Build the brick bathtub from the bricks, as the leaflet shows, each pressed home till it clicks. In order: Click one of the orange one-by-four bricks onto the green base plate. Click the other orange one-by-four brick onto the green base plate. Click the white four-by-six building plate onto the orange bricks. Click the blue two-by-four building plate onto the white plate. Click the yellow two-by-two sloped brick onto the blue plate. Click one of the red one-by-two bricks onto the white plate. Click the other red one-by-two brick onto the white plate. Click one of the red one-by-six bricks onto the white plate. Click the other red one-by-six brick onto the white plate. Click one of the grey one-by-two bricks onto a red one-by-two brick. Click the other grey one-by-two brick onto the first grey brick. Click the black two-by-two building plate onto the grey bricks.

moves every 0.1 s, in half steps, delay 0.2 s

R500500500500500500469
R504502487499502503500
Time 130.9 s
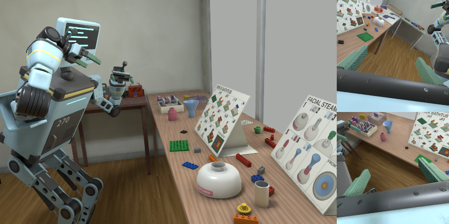C513 R407507554559556558575489435110e375533469 L422540650528522407409476467110e383598721

R514504466501506506500
R524510442501512511500
R533518424500518513500
R539534414499522516500
R542548412500522518500
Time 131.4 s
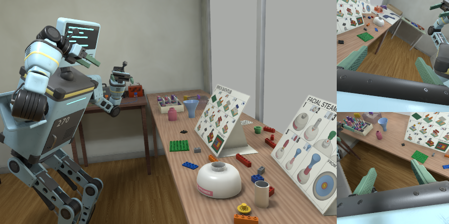C513 R411509545559559555571494430079e373535467 L422540650528522407409476467110e383598721

R542562417499524519500
R541574427498526517500
R539582437498526517500
R540588443498526517500
R538588448497528515500
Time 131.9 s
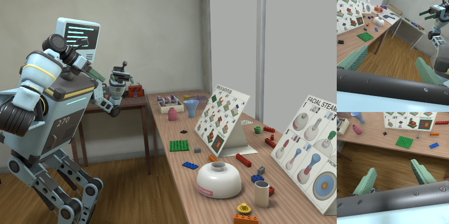C513 R423528522559571539552504415079e361547459 L422540650528522407409476467110e383598721

R538590451497528515500
R538594453497528515500
R539592455495528516500
R538592455495528516500
R538594455493530517500
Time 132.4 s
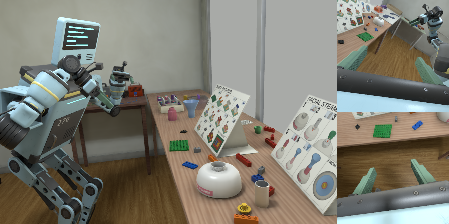C513 R434553508555580522527508404079e356556457 L422540650528522407409476467110e383598721

R539594455493530517500
R540592456493530517500
R538584460493530517500
R533574464493526517500e524512512
R525558475495520512500
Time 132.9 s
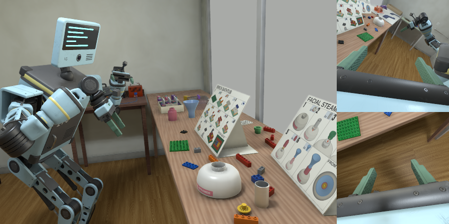C513 R443576497546589504501505400079e359562458 L422540650528522407409476467110e383598721

R519542481496514509500
R511524490498508505500
R504508495498504501500
hold
hold
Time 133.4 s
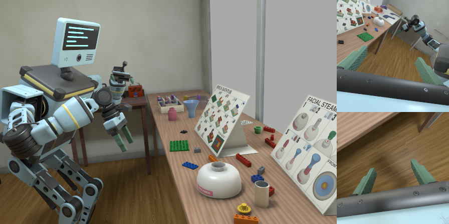C513 R449588492537593495486500401079e364565461 L422540650528522407409476467110e383598721

hold
R500500500
B502498502
B508494508
B516488517
B525482526
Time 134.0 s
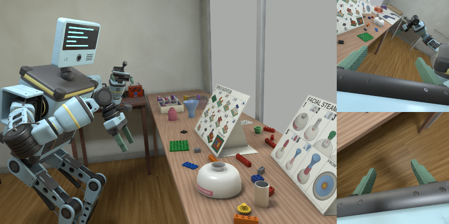C513 R450588492537593495486500401079e365565461 L422540650529522407409476466110e383598721

B532478533
B538474538
B542470543
B546468547
B547468548
